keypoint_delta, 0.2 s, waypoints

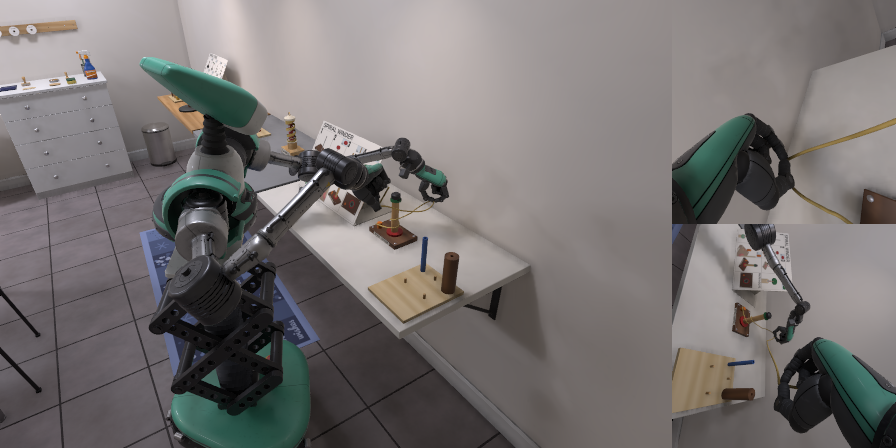R 84 494 892, 55 83 9, 2 -12 99, 0, tips 18 40 107, 19 53 109, 7 45 63, -10 43 56, -22 42 51. L 303 708 1288, 11 99 12, -97 7 24, 0, tips 18 -39 107, 19 -52 109, 7 -45 63, -10 -43 56, -22 -42 51. Base. Camera 840, -2 52 86, 100 4 0

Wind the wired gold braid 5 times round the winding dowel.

R519451569502498502502498502t501512492i503488492m500500500r500500500l501498502 L451501573498497514498499514t501491495i502510494m500500500r500500500l501501501 B500500500
